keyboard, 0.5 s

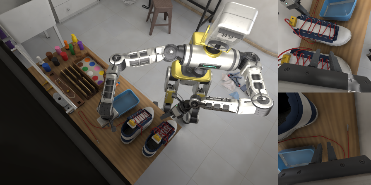R -123 993 337, 0 100 0, -76 0 -65, 16. L 192 942 369, -68 72 -14, 51 61 61, 28. Base. Camera 1859, 5 87 49, 100 -5 0

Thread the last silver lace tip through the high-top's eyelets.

R> a25 w43 e4 L> a24 w19 e4 B 0 0 3.8
